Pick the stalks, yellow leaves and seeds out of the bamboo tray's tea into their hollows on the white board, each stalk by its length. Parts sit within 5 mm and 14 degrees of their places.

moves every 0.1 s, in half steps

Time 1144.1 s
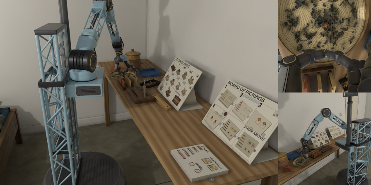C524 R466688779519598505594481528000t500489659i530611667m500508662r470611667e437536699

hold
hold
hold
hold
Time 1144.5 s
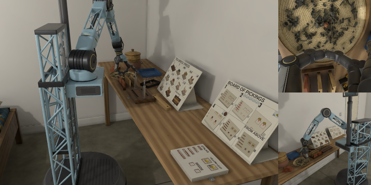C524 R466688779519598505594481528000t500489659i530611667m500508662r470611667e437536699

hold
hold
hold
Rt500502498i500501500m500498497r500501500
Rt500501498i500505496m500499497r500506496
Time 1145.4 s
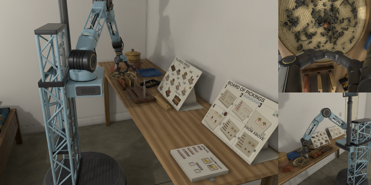C524 R466688779519598505594481528000t500489659i530616664m500507662r470613666e437536699

Ri500501499r500497502
Ri500498501
Ri500497502
Ri500497502m500497497r500501500
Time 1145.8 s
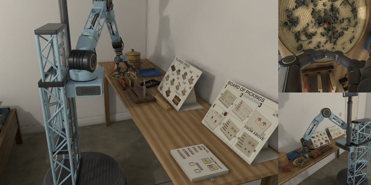C524 R466688779519598505594481528000t500489659i530614665m500508662r470611667e437536699

Rt500502498i500500499m500498497r500503498
R500500506500496500500t500501499i500502499m500499498r500504497
R497504526500486500500t500497499i500505496m500502498r500505496
R494508547500474500500t500491500i500508494m500508499r500509493
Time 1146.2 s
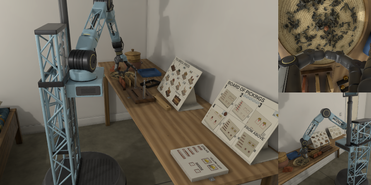C524 R466689782518598506592481534000t500488658i530617663m500510660r470617663e438537699

R492514562500462500500t500489500i500508493m500511500r500509493
R493518564502458499500t500491500m500509500
R495526549502470501500
R496532530502484501500
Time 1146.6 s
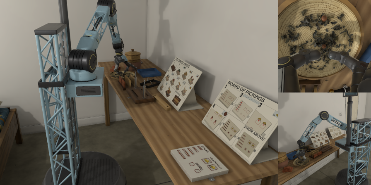C524 R465693794516598510581481555018t500478658i530624657m500520660r470625657e442544704

R499528513
R499520502t500500501
R499512498
R499510498t500501500m500499500
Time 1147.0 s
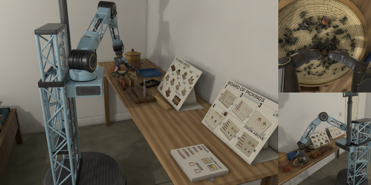C524 R464697795516598511581481556019t500478658i530625657m500520660r470625657e443548706

R500508500
R500506500
hold
hold
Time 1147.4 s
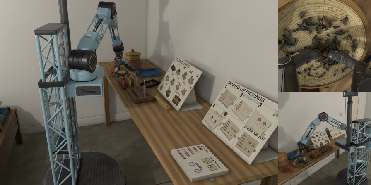C524 R464699795516598511581481556017t500479658i530625657m500519660r470625657e443549707

hold
hold
hold
hold
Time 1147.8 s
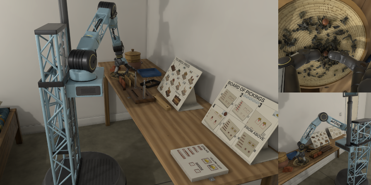C524 R464699795516598511581481556017t500479658i530625657m500519660r470625657e443549707

hold
hold
Rt500499501
hold
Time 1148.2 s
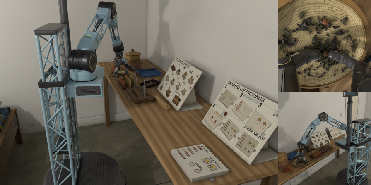C524 R464698795516598511581481556017t500478658i530625657m500519660r470625657e443549707

hold
hold
hold
hold
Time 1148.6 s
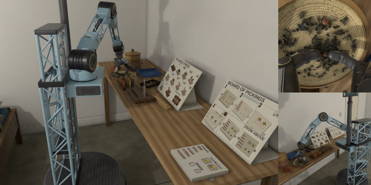C524 R464698795516598511581481556017t500478658i530625657m500519660r470625657e443549707

hold
hold
hold
hold
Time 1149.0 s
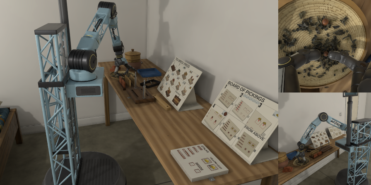C524 R464698795516598511581481556017t500478658i530625657m500519660r470625657e443549707

hold
R502500499t500501500m500499500
R504500501t500505500m500495500
hold
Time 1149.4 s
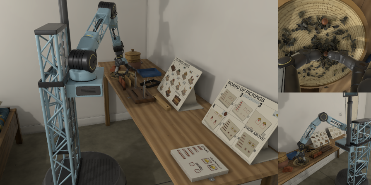C524 R465699795516598511581481556012t500481658i530625657m500517660r470625657e443549707

Rt500504500m500495500
Rt500504500m500495500
Rm500501500
Rt500504500
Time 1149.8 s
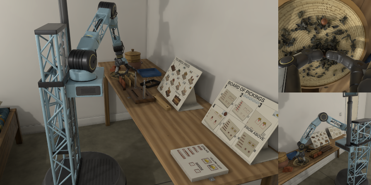C524 R465699795516598511581481556006t500485658i530625657m500514660r470625657e443549707

Rt500504500
Rt500504500
R500498500t500505500
R500492500
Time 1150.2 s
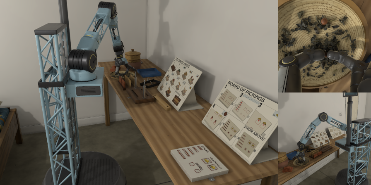C524 R465698795516598511581481556005t500489659i530625657m500517660r470625657e443549707

R500486500t500501499i500498502m500496499r500499501
R499480498t500500498i500494505m500495498r500496503
R499478498i500493506r500495504
R501472498i500492506r500495504
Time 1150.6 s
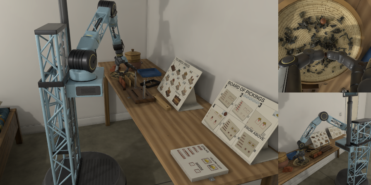C524 R465694795516598511581481556005t500487658i530619662m500516660r470620661e443547705

R505468496i500492506r500493506
R520468488r500493506
R535474478t500502499i500496503r500496503
R544484471r500501499
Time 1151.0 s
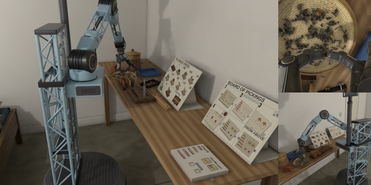C524 R470689792516598511581480556005t500487658i530612667m500515660r470613667e445542702

R544494471
R537500477
R530502481
R518498489
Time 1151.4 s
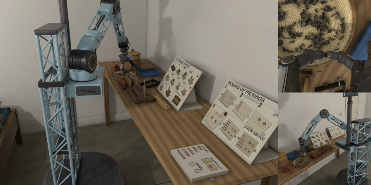C524 R477689787516598511581481556005t500487658i530611667m500515660r470613667e450540699

hold
hold
R500500500
hold
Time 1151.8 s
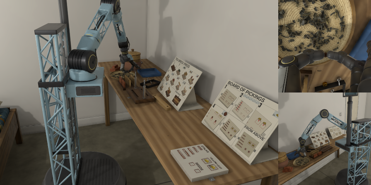C524 R477688787516598511581481556005t500487658i530611667m500515660r470613667e450540698

hold
hold
hold
hold
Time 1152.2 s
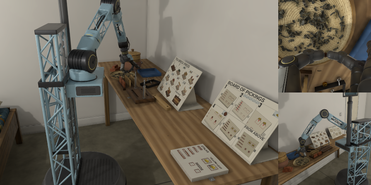C524 R477688787516598511581481556005t500487658i530611667m500515660r470613667e450540698

hold
hold
hold
hold
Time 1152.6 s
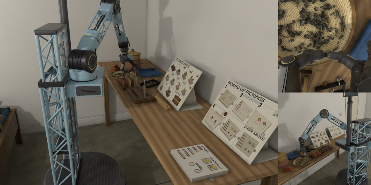C524 R477688787516598511581481556005t500487658i530611667m500515660r470613667e450540698

hold
hold
hold
hold
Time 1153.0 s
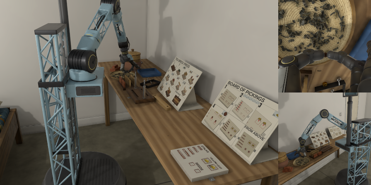C524 R477688787516598511581481556005t500487658i530611667m500515660r470613667e450540698

hold
hold
hold
hold
